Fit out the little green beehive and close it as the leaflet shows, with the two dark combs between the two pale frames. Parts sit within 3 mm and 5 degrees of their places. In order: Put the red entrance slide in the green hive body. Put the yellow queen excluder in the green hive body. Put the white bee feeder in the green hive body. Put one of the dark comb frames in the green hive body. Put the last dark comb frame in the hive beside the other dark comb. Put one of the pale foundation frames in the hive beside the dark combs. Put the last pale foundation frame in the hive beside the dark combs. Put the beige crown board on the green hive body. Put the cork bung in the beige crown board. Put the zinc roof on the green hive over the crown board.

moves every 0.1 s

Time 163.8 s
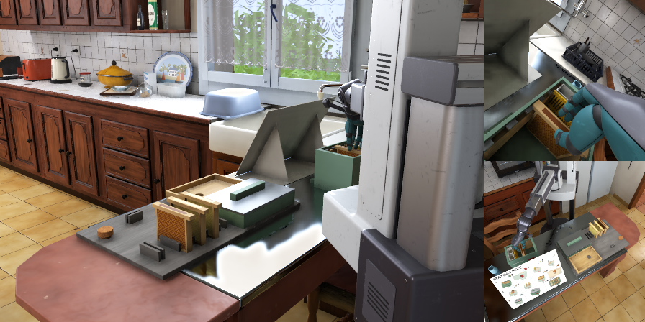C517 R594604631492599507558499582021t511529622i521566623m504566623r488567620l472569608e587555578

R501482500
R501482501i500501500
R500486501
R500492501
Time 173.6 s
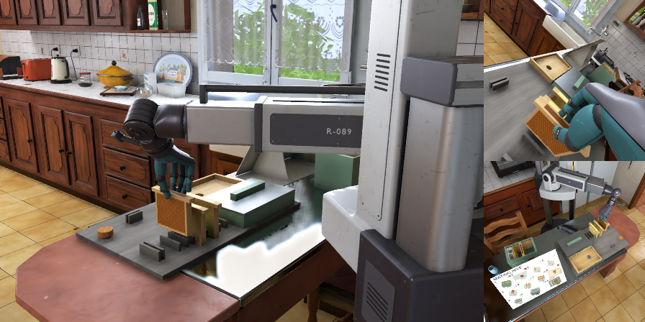C517 R458601512497600503548499588013t516534622i522563623m504560622r487557619l473558608e474552480

hold
hold
R501499501
R501497501
R501487502
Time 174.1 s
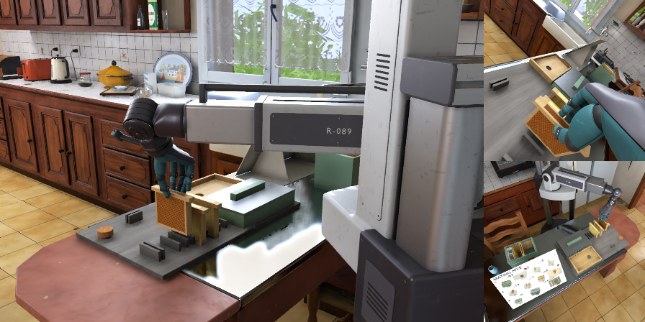C517 R457601512497600503548499588013t516534622i522563623m504560622r487557619l473558608e474551480

R502476503
R505462505
R508453508
R513449512500501500500
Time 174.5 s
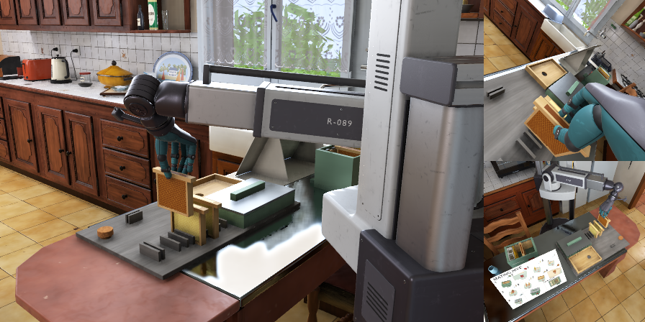C517 R459587514497600503548499588013t516534622i522563623m504560622r487557619l473558608e475540481

R518451517
R524456522
R529460526500501500500
R533465530
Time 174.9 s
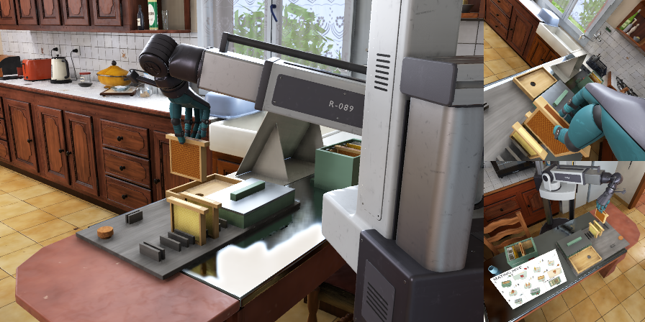C517 R468568521497600502549500587013t516534622i522563623m504560622r487557619l473558608e483524488

R535471532t500520492
R538476535500501499500
R540481536
R541486537500501500500
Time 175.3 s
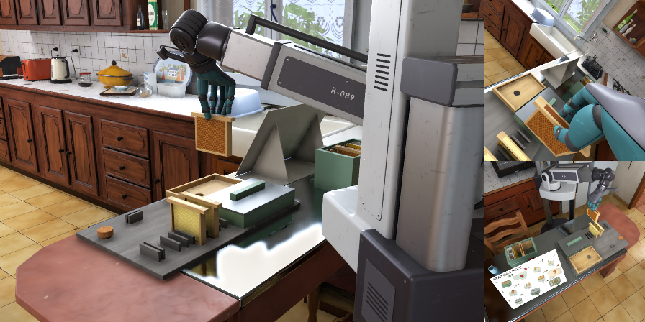C517 R484557535497600502550500587013t516534622i522563623m504560622r487557619l473558608e496516499

R541489537501502500500
R541492537
R542495538
R542498538500501500500
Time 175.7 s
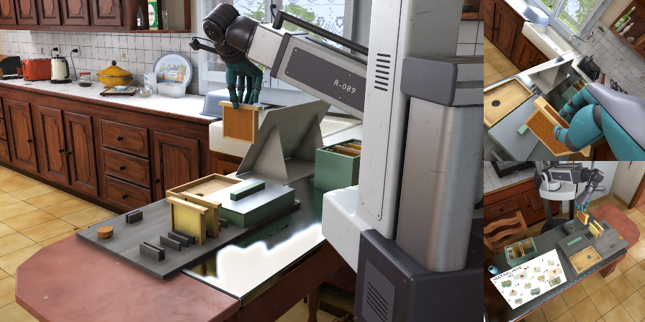C517 R501554550497600502551500586013t516534622i522563623m504560622r487557619l473558608e511513511

R542500538
R542502538501501499500
R542504538501501499500
R542505538
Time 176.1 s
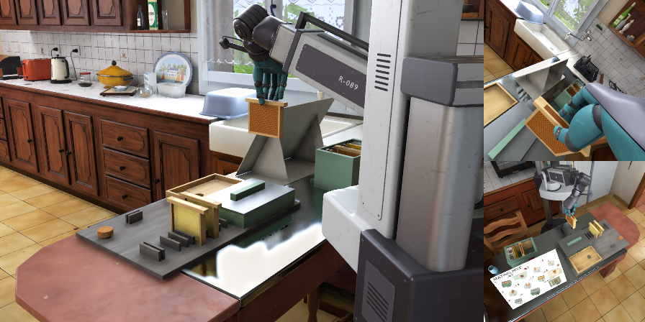C517 R516554563497600502552500585013t516534622i522562623m504560622r487557619l473558608e526514523

R541506538501502500500
R541508537
R542510538
R541510537500501499500
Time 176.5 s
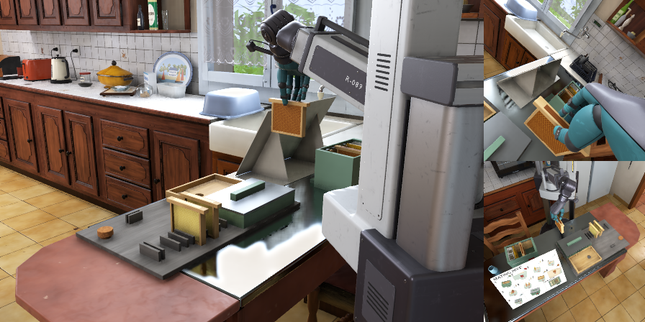C517 R536557580497600503554500584013t516534622i522562623m504560622r487557619l473558608e539517535

R541511537
R541512537501502500500
R541513537
R540514537
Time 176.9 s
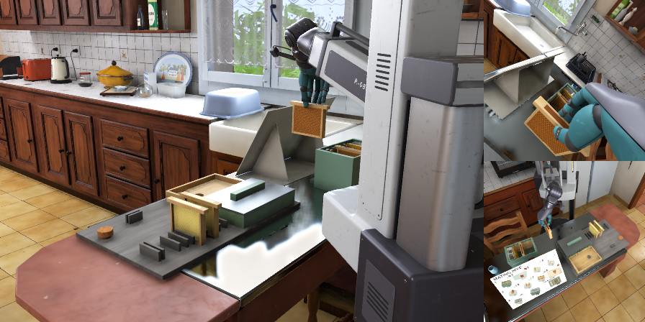C517 R553562595497600503555500583013t516534622i522562623m504560622r487557619l473558608e552520547

R540516537
R540516536501501499500m500494497
R541518536500502500500
R540519536
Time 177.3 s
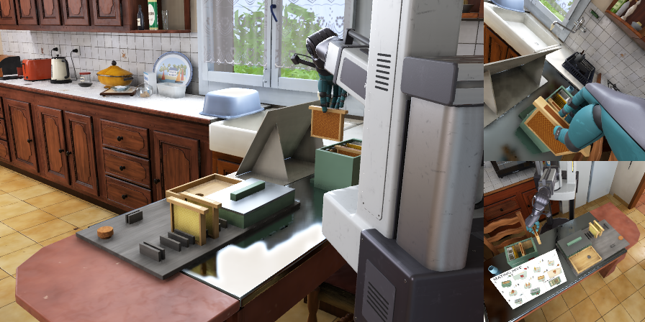C517 R569568609497600503556500583013t515533622i522562623m504560622r487557619l473558608e565525560

R539520536501501500500
R535520533
R530519528501501499500
R522517521
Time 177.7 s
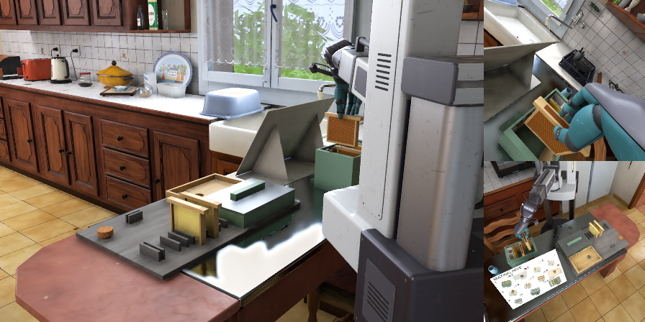C517 R584576622497600503557499582013t515533622i522562623m504560622r487557619l473558608e577532572

R515515515
R508509508
hold
R500500501
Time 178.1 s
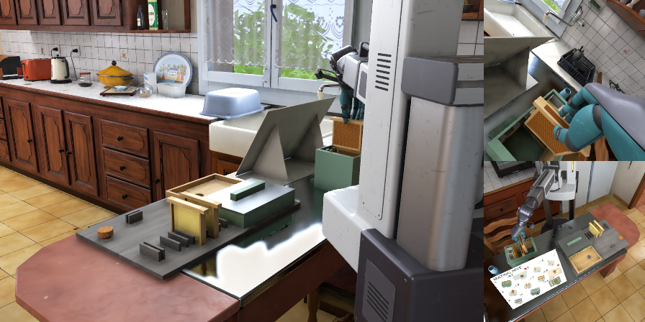C517 R589580626497600503558499582013t515533622i522562623m504560622r487557619l473558608e580535575

hold
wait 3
R499501500
hold
hold
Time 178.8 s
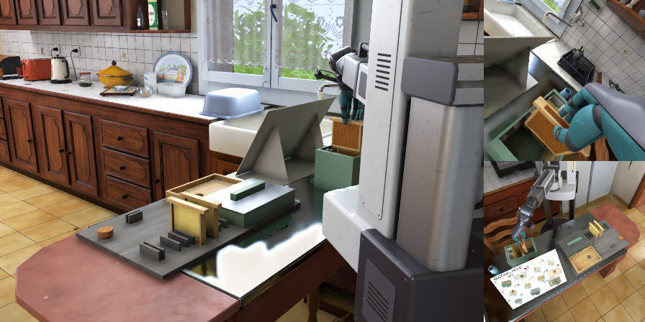C517 R588581626497600504558499582013t515533622i522562623m504560622r487557619l473558608e579535575

hold
R501510500500502501500
R501520499
R501528500501502500500
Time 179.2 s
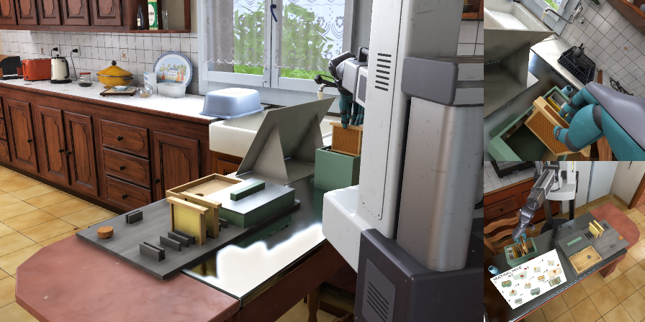C517 R588586625497600504559499581013t515533622i522562623m504560622r487557619l473558608e579538574

R500530500
R500531500503500500500
R500530500504499499500
R500525500503500499500
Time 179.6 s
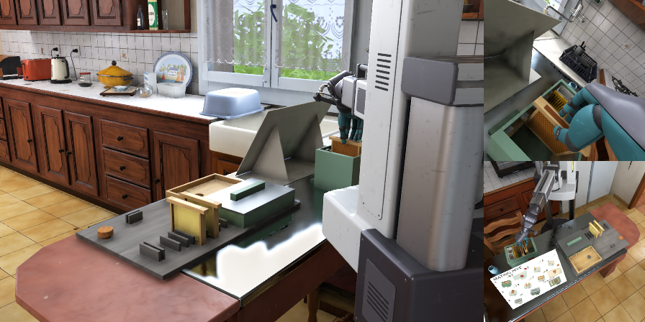C517 R588599625498600508559495580013t515533622i522562623m504560622r487557619l473558608e579550572

R500518500502500500500
R500512500501500500500
R500507500
R501504500
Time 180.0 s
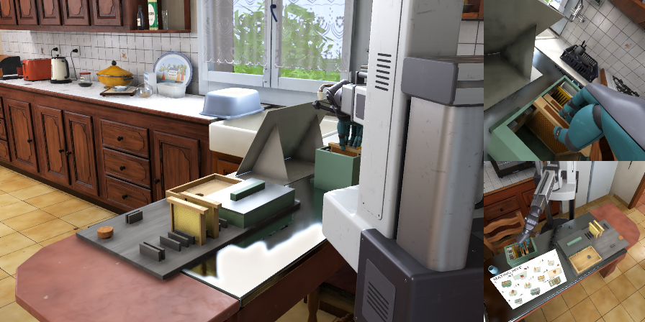C517 R588603625498600509559494580013t515533622i522562623m504560622r487557619l473558608e579555571

R502503499
R502503500499500499500
R501503501
R500504502498500499500
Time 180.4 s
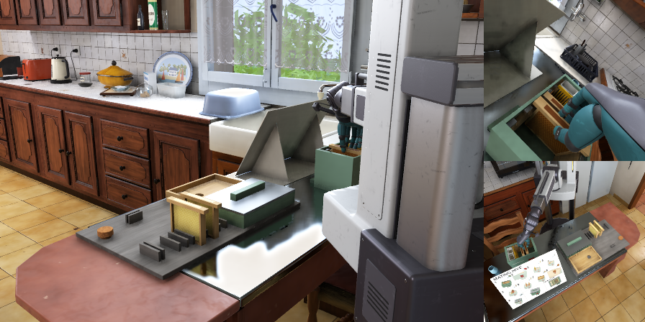C517 R588605625499600508559494580013t515533622i522562623m504560622r487557619l473558608e579556572

R499504501498500499500
R499504501499500499500
R500504501
hold
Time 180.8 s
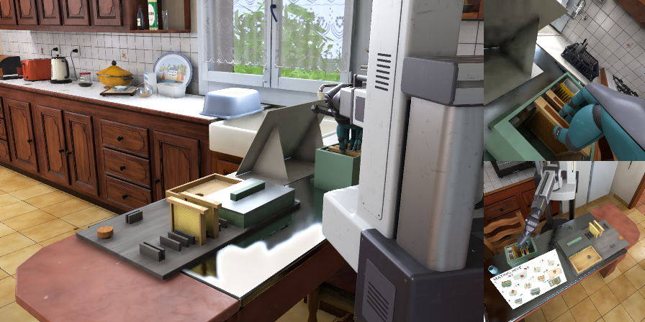C517 R588607625500600507559494580013t515533622i522562623m504560622r487557619l473558608e578558573

hold
hold
Rt497492500i500504501m500504500r501504500l501504500
Rt497490499
Rt497490499
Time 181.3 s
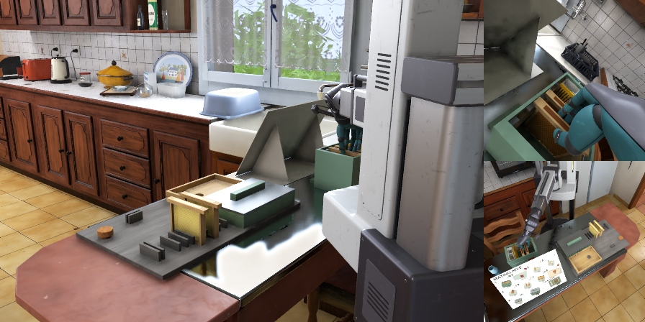C517 R588607625500600507559494580019t514529622i522565623m504562622r488560619l473561608e578558573

Ri500504500m500504499r500504500l500503500
Rt499501500i500504500m500504499r499504500l500503500
Rt500504500i500504500m500505500r499505500l500503500
Rt500505501m500505502r499505500l500503500
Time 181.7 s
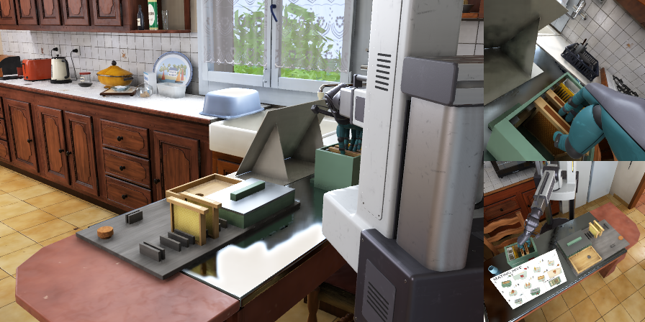C517 R588606625500600507559494580026t512526621i522569623m504565621r488563619l474565608e578558573

Ri501504500m500502501r499506500l499503500
Ri501500499m500500501r498507501l499503500
Rt500501500i501497500m500498501r498508502l499503500
Ri500495500m500496501r499506502
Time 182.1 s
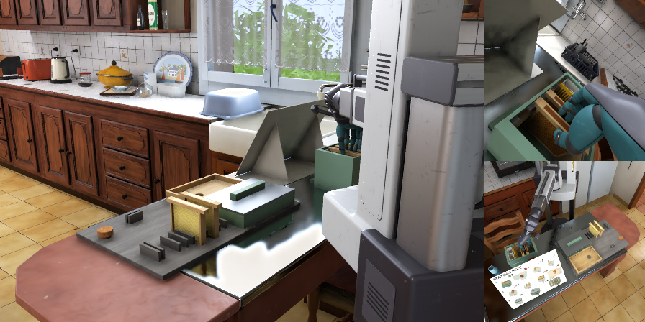C517 R588606625500600507559494580023t513528622i523568623m504565622r487565618l473568608e578557572

Ri499496500m500498501r500505502
Ri499499500m500501500
R502496502500500500500i499503500r501505501
R501490502i500504500r501506502
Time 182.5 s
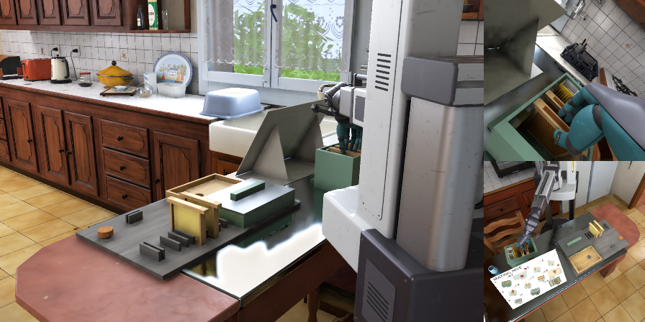C517 R588606625500600507560494580022t513529622i522566623m504565622r487566619l472569608e578557573

R501484501i500501500r501506501
R501481500i500498500r500501500
R500483500i500498500r500498499
R500486501r499496499
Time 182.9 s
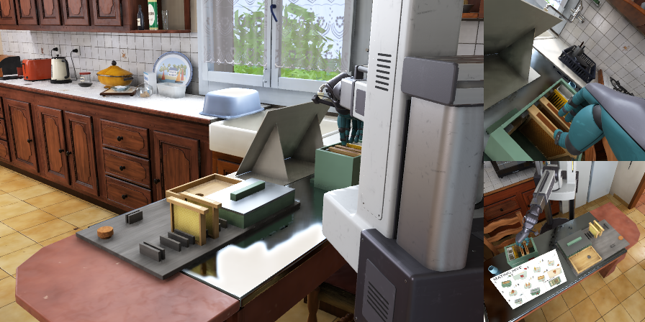C517 R588598625500600507559494580022t513529622i522566623m504565622r488569620l472569608e578551572

R500493501m500500501
R501497501
hold
hold
R490495501503500501500t502499500i499501500m500502500r500501500l500501500
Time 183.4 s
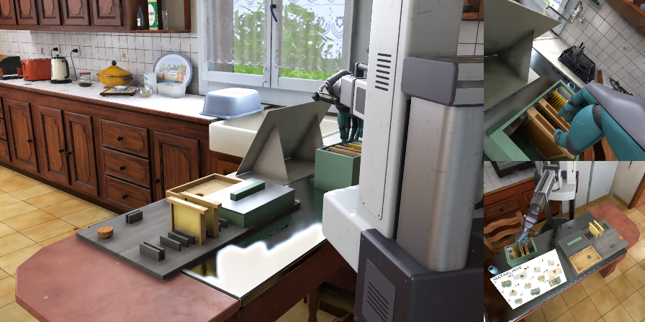C517 R588596625500600507559494580022t513529622i522566623m504565623r487567619l472569608e578549573

R477490500506500503500t502496500i499504500m500506500r500504500l500504500
R462487496509499504500t502492500i500508500m500509500r500508500l500508500
R453487493511498506500i500507500
R448488489511498507500
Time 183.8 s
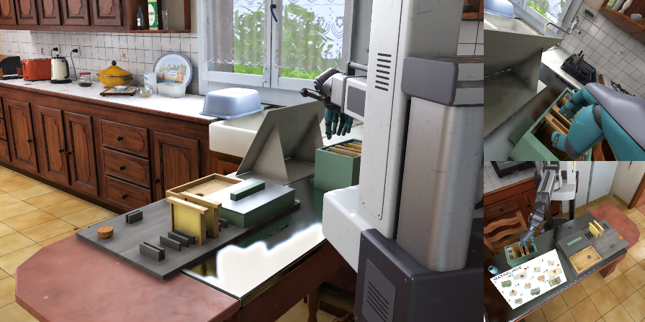C517 R574591624495598519559488580036t515523622i521573623m504573623r487574619l472575608e569548566

R446490486510498507500
R447492484508498507500
R448494482506498508500
R449495479504497508500
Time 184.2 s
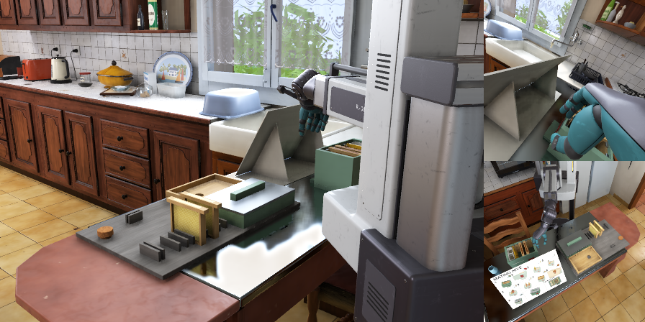C517 R551588618485594531559483579039t515521622i521574623m504574623r487575619l472577607e555548555

R450496477503497507500
R451498476502497507500
R451500473501497507500
R453501471500497506500
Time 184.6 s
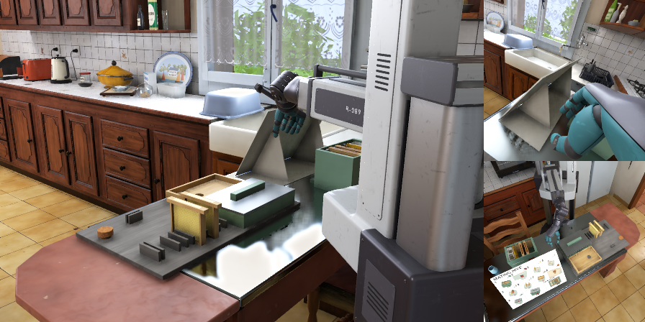C517 R529586607475591534557486581039t515521622i521575623m504574623r487575619l472577607e542548545

R453502469499496505500
R455504468498496504500
R457506467497497504500
R458507464496497503500
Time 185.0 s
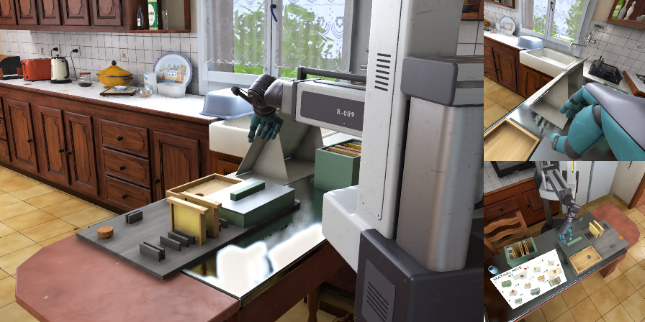C517 R509588594468589531554490583039t515521622i521575623m504574623r487575619l472577607e529548534

R460508463495497502500
R462509461494497500500
R463510459493497499500
R465511457493497498500
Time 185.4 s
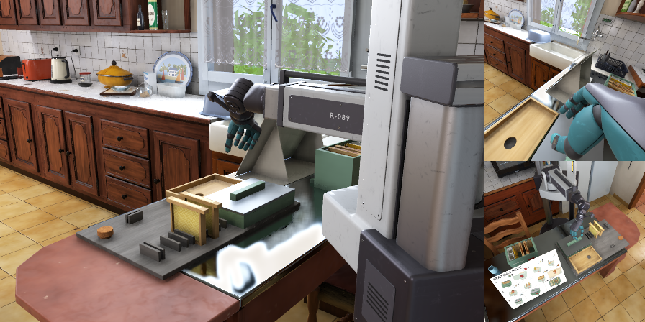C517 R493591577467591524551496586039t515521622i521575623m504574623r487575619l472577607e517549523

R468511456493498497500
R471512454492498495500
R473512453492498493500
R476513451492498490500
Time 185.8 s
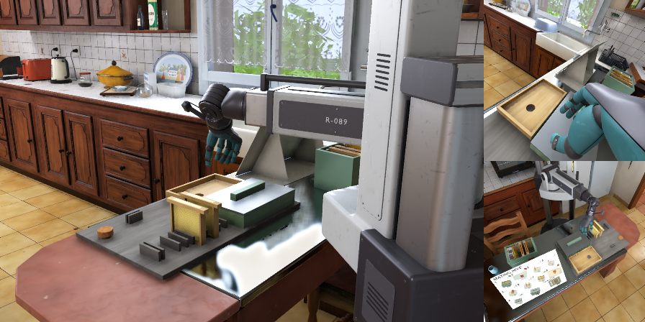C517 R480596557472595514549501587039t515521622i521575623m504574623r487575619l472577607e505550511

R480513451492499489500
R485513453493499488500
R489512457494499487500
R494511468495500488500
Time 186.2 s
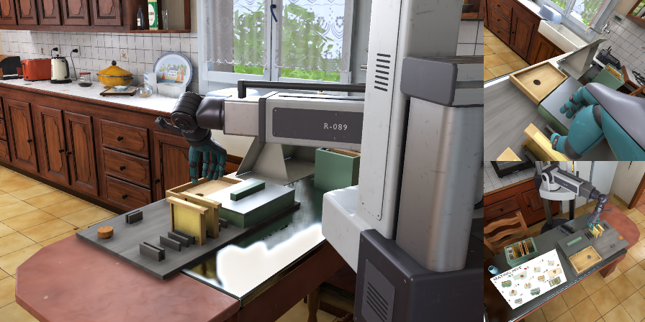C517 R473601539486599507548501587039t515521622i521575623m504574623r487575619l472577607e492553498

R498509479496500491500
R501506490497500495500
hold
hold
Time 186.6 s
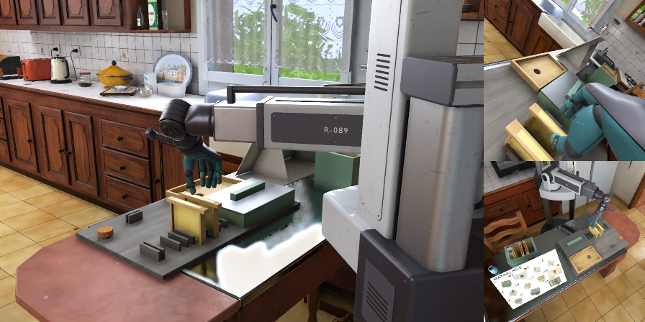C517 R473605530497600503549499587039t515521622i521575623m504574623r487575619l472577607e488555495

hold
hold
hold
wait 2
R501508502
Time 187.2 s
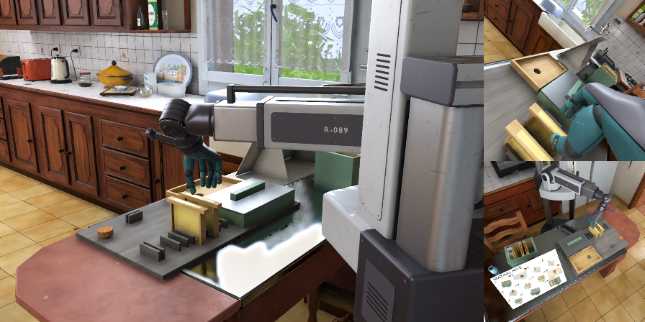C517 R473605530497600502548499587039t515521622i521575623m504574623r487575619l472577607e488555495

R502516502
R502519502
R501515502
R501509501
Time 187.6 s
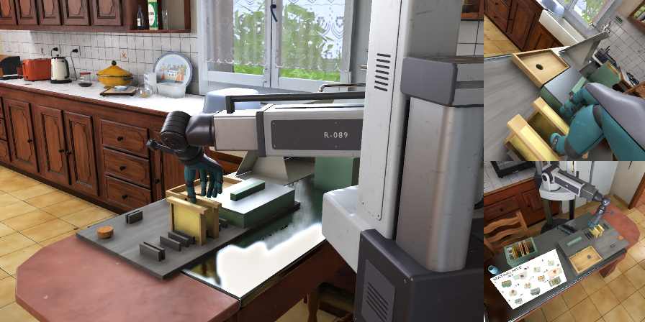C517 R473612531497600502548499587039t515521622i521575623m504574623r487575619l472577607e488560495

hold
hold
hold
Rt500505500i500494500m500496500r500497500l500496500
Rt500506500i500493500m500494500r500495500l500494500
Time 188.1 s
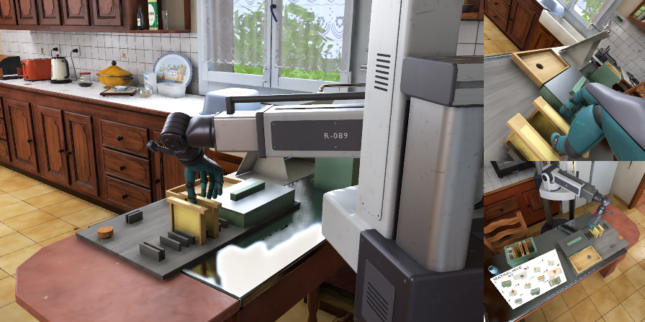C517 R473612530497600502549499587037t515521622i521574623m504574623r487575619l472576607e488561495

Rt500506500i500492500l500496500
Rt500505500i500492500m500494500r500495500l500495500
Rt500504500i500493499m500494500r500495500l500493500
Rt500504500i500493499m500494500r500495500
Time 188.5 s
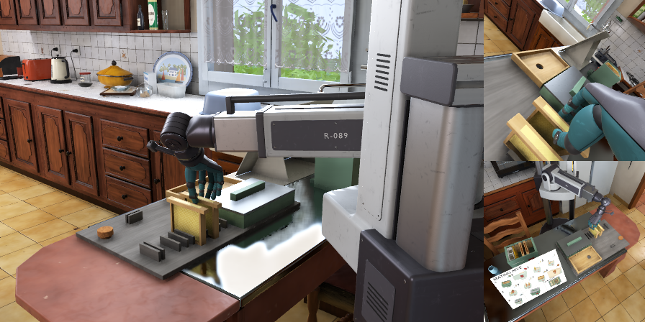C517 R473612530497600502549499587020t515529622i521562623m504565623r487567619l472567608e488561495

Rt500504500i500495499m500494500r500495500l500494500
Rt500499500i500502500m500494500r500495500
Rt500499500m500494500r500495500l500496500
Rm500494500r500495500
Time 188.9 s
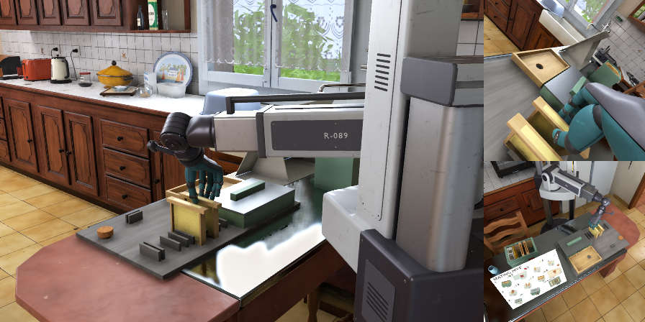C517 R473612530497600502549499587018t515528622i521563623m504558623r487561619l472562608e488561495

Ri500502501m500494500r500495500l500497500
Rt501510498i500498500m500498499r500496500l500497500
Rt502519494i500493499m500498498
Rt502525490i500489497m501496496
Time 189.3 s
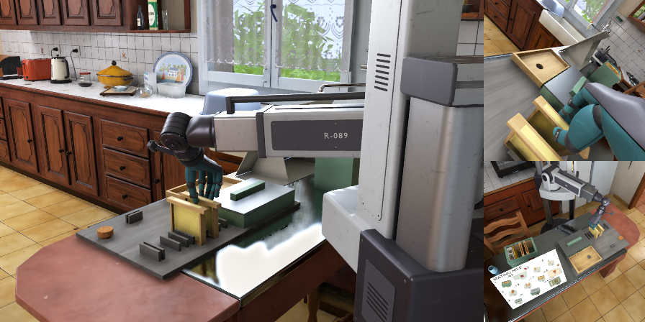C517 R473612530497600502548499587014t516532622i521563623m503559624r487557619l472559608e488561495

Rt501519492m501492495
Rt501519493i499487497m501487495r501496499l500497500
hold
hold
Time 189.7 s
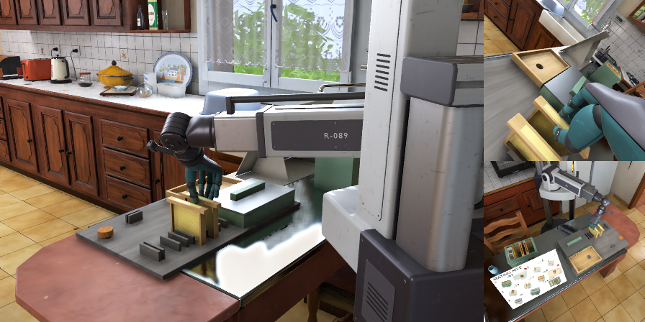C517 R473612530497600502548499587013t516532622i521561622m504557624r488555619l472556607e488561495

Rt501521492i500489497m501489495r500498499
R500496502
R500488502
R501481501
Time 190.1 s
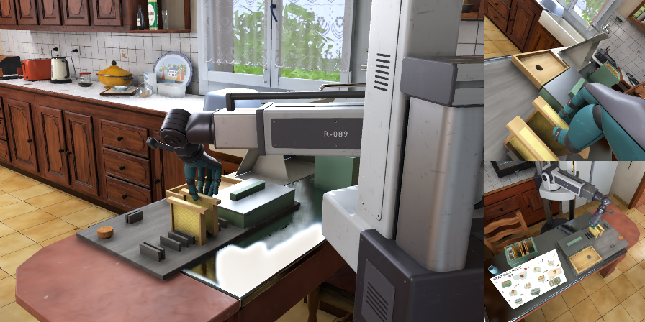C517 R473609531497600502549499587013t516531622i521560622m505557624r487555619l472556607e488559495

R501478501i499491498r500499500
R501480501
R501484501
R500490501
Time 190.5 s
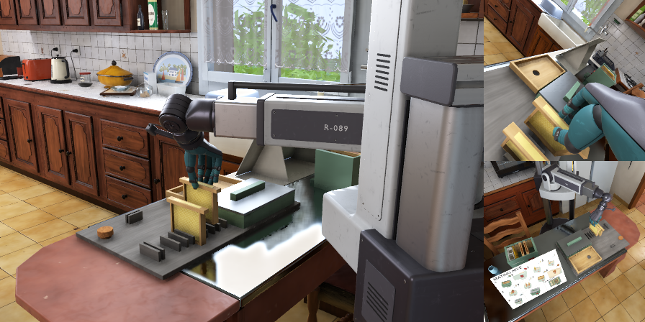C517 R473601531497600502548499587013t516531622i521560622m505557624r487555619l472556607e488552495

hold
R501499502
hold
hold
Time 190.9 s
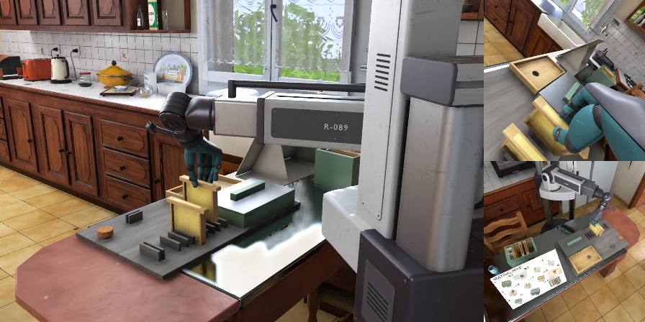C517 R473601531497600502548499587013t516531622i521560622m505557624r487555619l472556607e488552495

R508495508
R516490517
R527486528
R533485536499501500500
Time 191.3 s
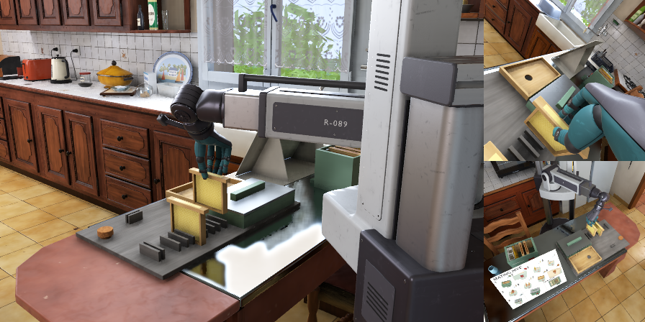C517 R481597539497600502549500587013t516531622i521560622m505557624r487555619l472556607e493549500

R537485540
R539486540500501500500
R540487540501501500500
R540488540
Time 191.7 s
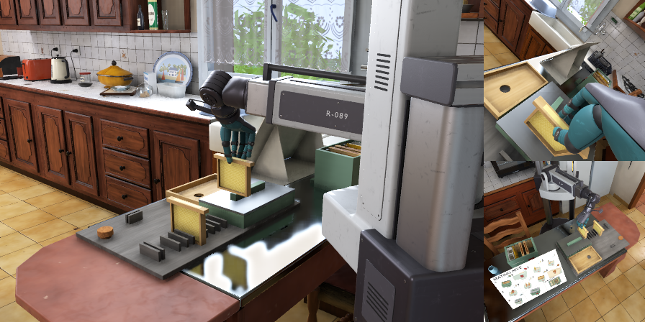C517 R497591555497600501550501587013t516531622i521560622m505557624r487555619l472556607e507544513

R541488540500502500500t500522491i500492498
R541488539
R541488539
R541488539
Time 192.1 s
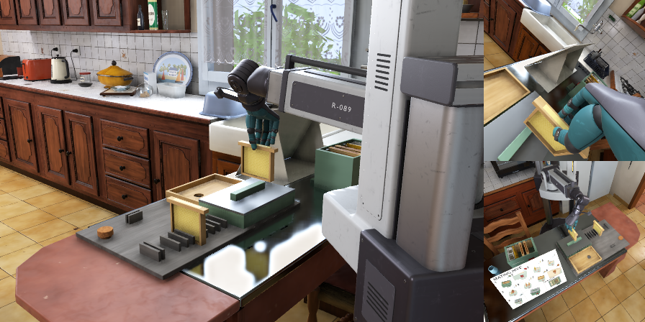C517 R514586570496600501551501586013t516531622i521560622m505557624r487555619l472556607e521540526

R541489538501501500500
R542490538501502500500
R542490538
R543490538500501499500
